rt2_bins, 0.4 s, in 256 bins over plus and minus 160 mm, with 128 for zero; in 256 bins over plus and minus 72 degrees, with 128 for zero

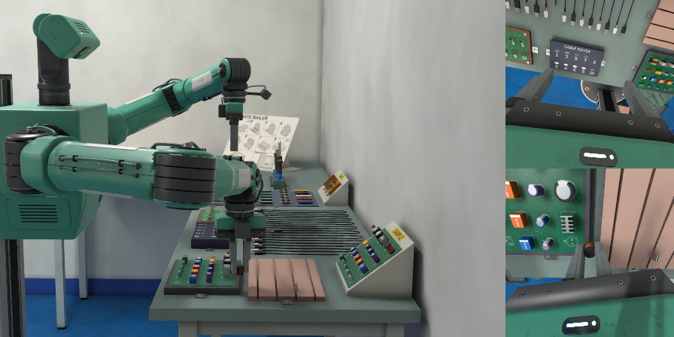R 497 -130 57, 0 -1 -100, 99 17 0, 16. L 482 281 292, 0 0 -100, 0 -100 0, 110. Camera 487 -1586 503, 3 99 -15, 100 -2 1

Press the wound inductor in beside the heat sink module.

0 107 128 122 128 128 134 255 128 128 128 128 128 128 0
